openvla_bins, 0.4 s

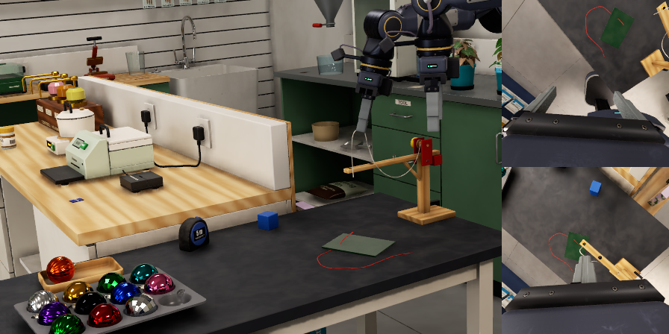R 245 -90 1690, -18 97 18, 29 -13 95, 0. L 347 -90 1441, 7 97 23, 28 -24 93, 110. Camera 575, -7 -97 -23

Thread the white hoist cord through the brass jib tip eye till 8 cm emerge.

129 125 126 128 128 128 0 128 128 128 128 128 128 255
